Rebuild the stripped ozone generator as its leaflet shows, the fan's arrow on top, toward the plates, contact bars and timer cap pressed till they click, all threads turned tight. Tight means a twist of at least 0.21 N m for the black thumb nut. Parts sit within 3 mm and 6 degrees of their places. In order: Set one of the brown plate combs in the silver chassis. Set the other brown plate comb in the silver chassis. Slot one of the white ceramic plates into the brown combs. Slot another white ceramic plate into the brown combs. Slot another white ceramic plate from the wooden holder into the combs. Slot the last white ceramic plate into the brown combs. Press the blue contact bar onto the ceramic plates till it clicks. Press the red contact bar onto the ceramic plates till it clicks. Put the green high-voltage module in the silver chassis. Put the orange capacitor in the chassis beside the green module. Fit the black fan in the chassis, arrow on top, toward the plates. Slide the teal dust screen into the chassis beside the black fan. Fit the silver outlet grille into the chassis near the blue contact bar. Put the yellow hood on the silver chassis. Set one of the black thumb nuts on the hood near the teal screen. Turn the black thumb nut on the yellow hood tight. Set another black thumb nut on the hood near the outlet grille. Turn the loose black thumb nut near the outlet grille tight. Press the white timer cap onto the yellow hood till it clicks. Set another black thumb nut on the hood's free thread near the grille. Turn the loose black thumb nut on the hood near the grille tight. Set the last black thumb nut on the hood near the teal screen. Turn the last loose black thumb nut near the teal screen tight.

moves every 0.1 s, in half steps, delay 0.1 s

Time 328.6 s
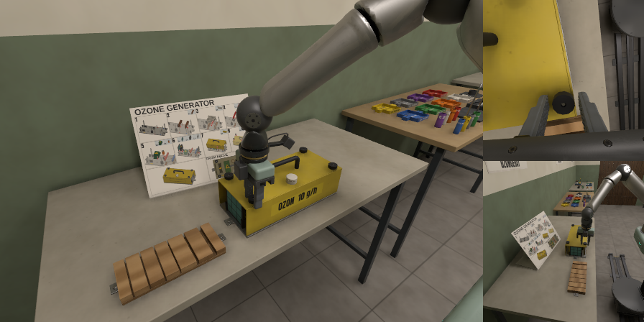C531 R507605372500600500552500415038e579494357

R499500498500390500500
R500500500500392500500
R500500500500390500500e521532531
R500500500500390500500
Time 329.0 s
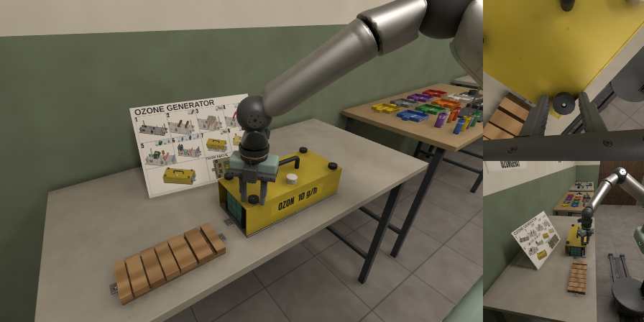C531 R507605372500600500598500483038e584499364

R500500500500390500500
R500500500500390500500
R500502500500398500500e516532524
R500502500500438500500
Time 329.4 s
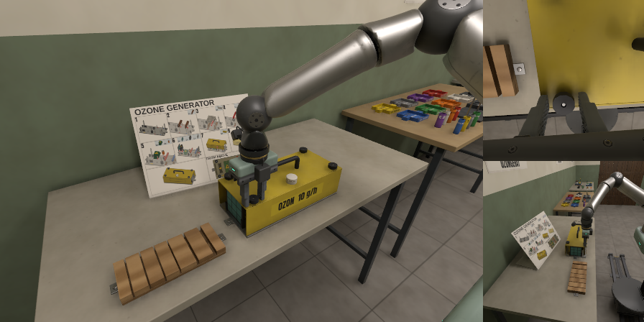C531 R507605372500600500578500562038e588506370

R500500500500480500462
hold
R500500500500500500500
hold
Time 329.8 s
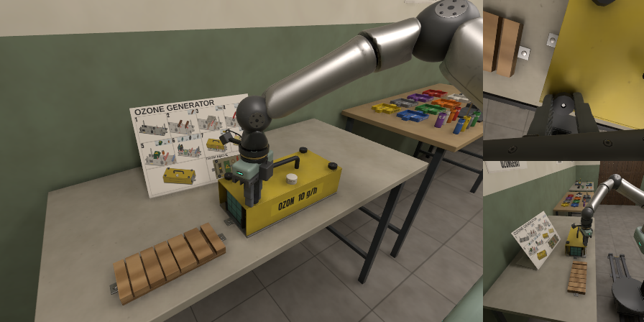C531 R507605372500600500558500582025e589509372

R500500500500508500500
R500500500500548500500
R500500500500590500500
R500500500500608500500e487472479
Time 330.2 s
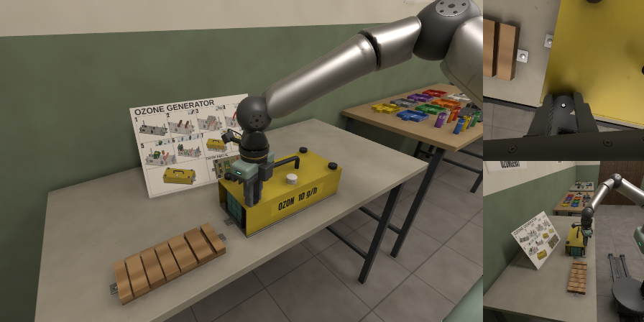C531 R507605372500600500570500572025e588507371

R500500500500610500500
R500500500500612500500
R500500500500612500500
R500500500500610500500
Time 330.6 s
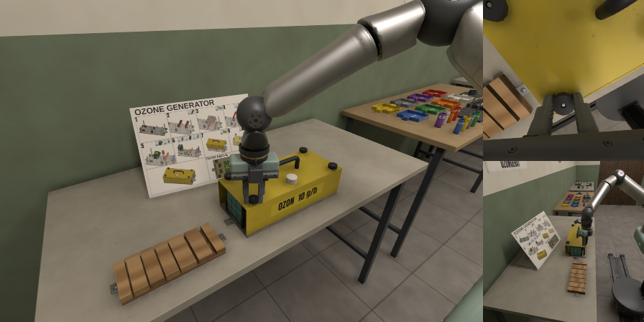C531 R507605372500600500600500496025e585501365

R500500500500610500500e480478473
R498500501500612500500
R498502501500612500500
R498502501500612500500
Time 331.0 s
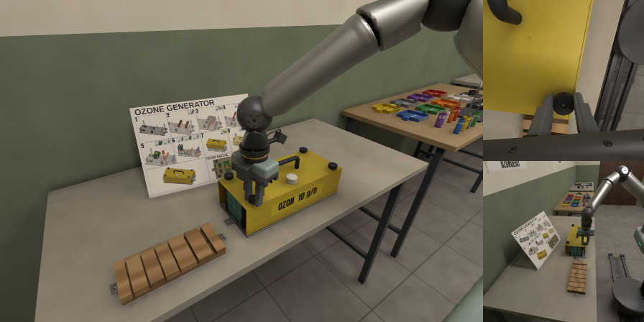C531 R507605372500600500563500422025e580495359

R498502501500610500500
R498502501500610500500e478484472
R498502501500610500500
R498502501500612500500
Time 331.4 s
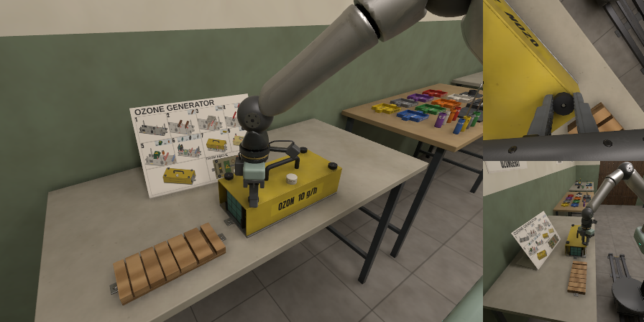C531 R507605372500600500482500402025e575490352

R498502501499612498500
R499502503499610498500
R499502503500610500500
R499502503500612500500e479494473
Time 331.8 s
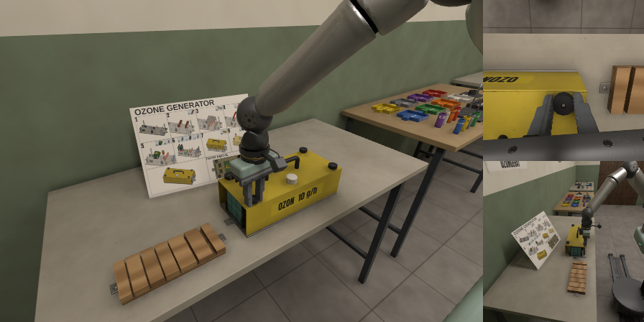C531 R507605372500600500414500448025e570487344

R499502503500604500500
R499502503502564499500
R499502503502524499500
hold
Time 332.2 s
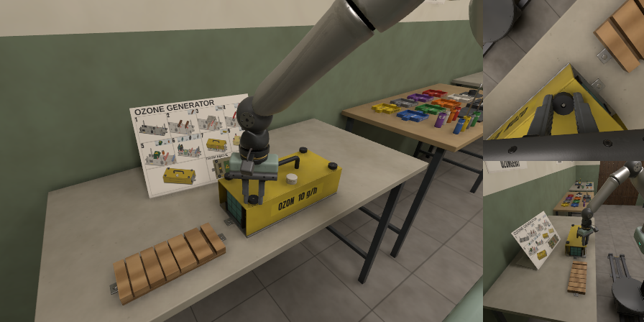C531 R507605372500600500401500514025e566486339

hold
R499502503500502500515
hold
R502502499500502500500
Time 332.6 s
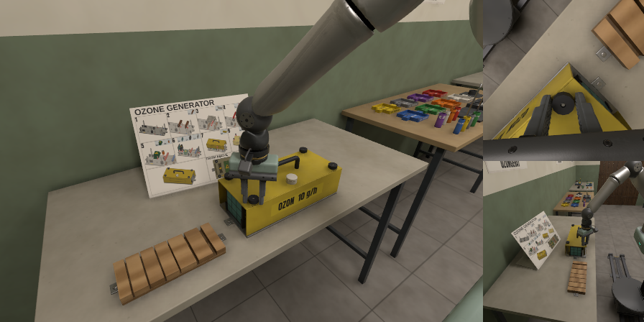C531 R507605372500600500401500516040e565486339

hold
hold
hold
R500482500
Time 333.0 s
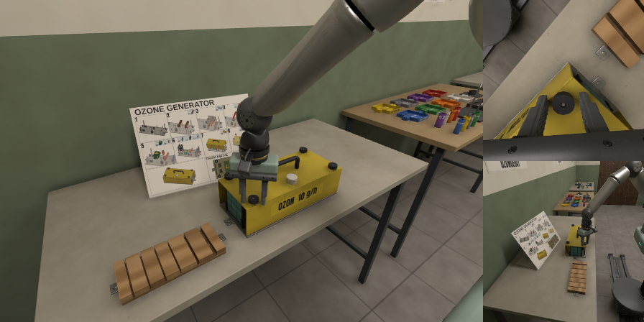C531 R507605372500600500401500517040e565486339

R503462497500500500509
R515438487
R528422478500500500510
R537414473
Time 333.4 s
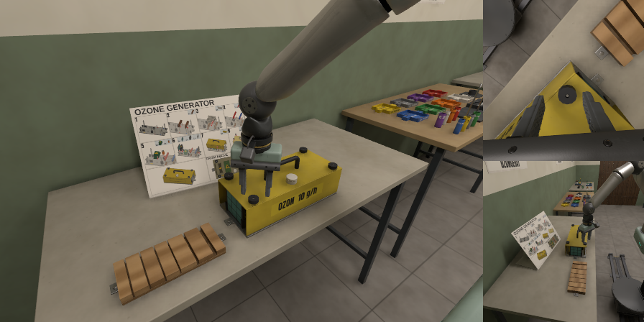C531 R509595370500600500401500517058e569482335

R537412473499500498508
R537414473
R535418472498500501504
R527436479
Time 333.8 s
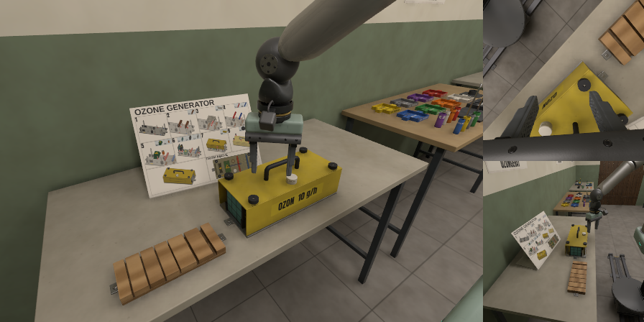C531 R517575364500600500401500517070e581471324

R517458488
R509480495
R503494497
hold
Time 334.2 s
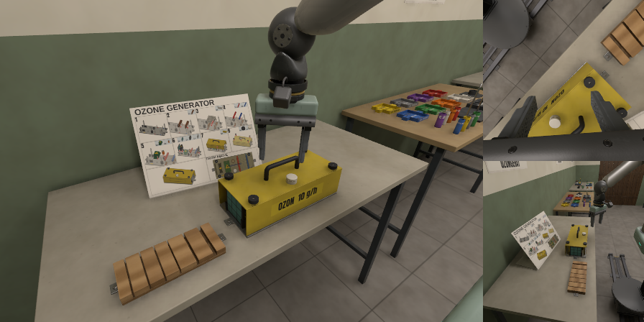C531 R521567361500600500401500517070e587466318

hold
hold
hold
hold
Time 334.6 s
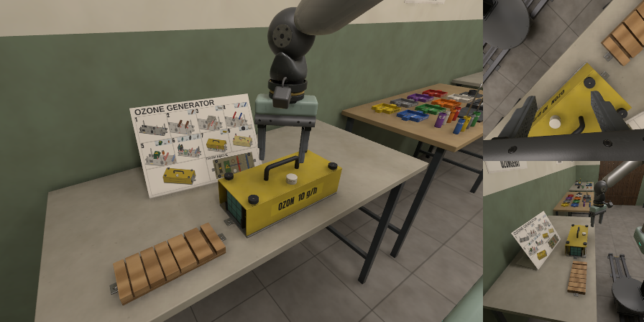C531 R521567361500600500401500517070e587466318

hold
hold
hold
hold
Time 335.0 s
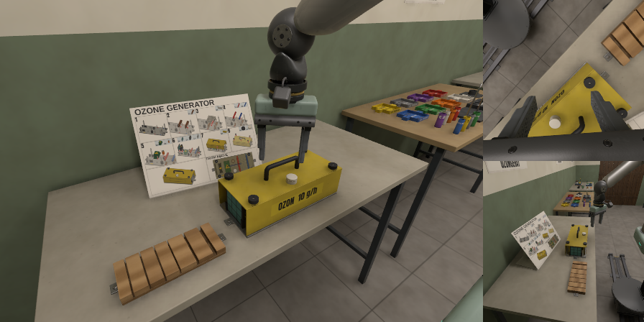C531 R521567361500600500401500517070e587466318

done
